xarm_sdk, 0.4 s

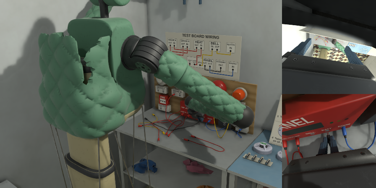R 763 -108 47, 58 0 -81, 0 -100 0, 11. L 882 34 812, 0 0 -100, 0 -100 0, 110. Camera -861 -1030 921, 70 63 -34, 65 -76 -6
right.set_servo_cartesian([763.4, -108.1, 46.7, -180.0, -35.7, 0.2])
right.set_gripper_position(82)
left.set_servo_cartesian([882.2, 33.9, 812.5, -179.8, 0.1, 0.0])
left.set_gripper_position(850)

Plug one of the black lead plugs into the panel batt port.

right.set_servo_cartesian([778.0, -107.6, 47.0, -180.0, -36.3, 0.2])
right.set_gripper_position(0)
left.set_servo_cartesian([882.1, 34.1, 812.6, -179.8, 0.1, 0.0])
